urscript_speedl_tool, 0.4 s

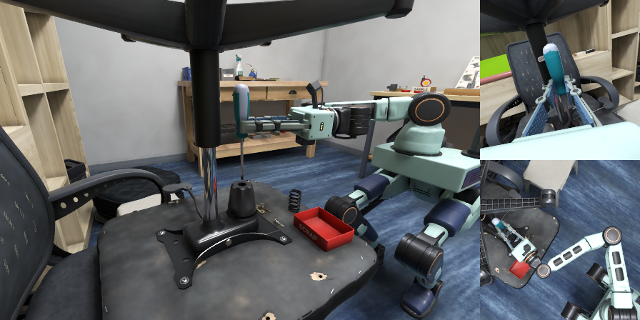R 16 91 488, -96 0 -27, -27 -2 96, 21. Base. Camera 886, 0 33 94, 100 0 0

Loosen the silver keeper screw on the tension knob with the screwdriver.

speedl(in_tool([-0.024, 0.004, 0.000, 0.55, 0.01, 0.00]), a=5)
rq_move(255)
set_base([0.000, 0.000, 0.000])
